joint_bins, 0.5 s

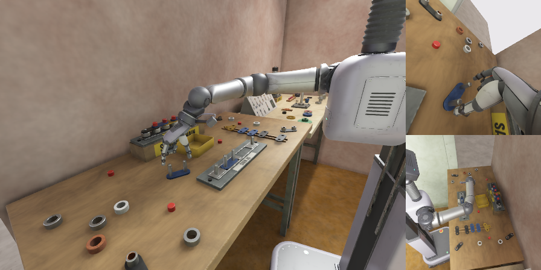R joints 86 5 91 75 -110 -55 26, 531 190 60, 0 0 -100, 66 75 0, 50, tips 12 -4 105, 13 82 105, 5 36 62, -8 34 55. Torso joints 706. Base. Camera 233 609 340, 40 -84 -38, -91 -41 -6

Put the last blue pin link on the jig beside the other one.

125 128 123 126 125 133 130 156 128 128 128 128 126 128 128 128 128 128 128 128 128 128 128 128
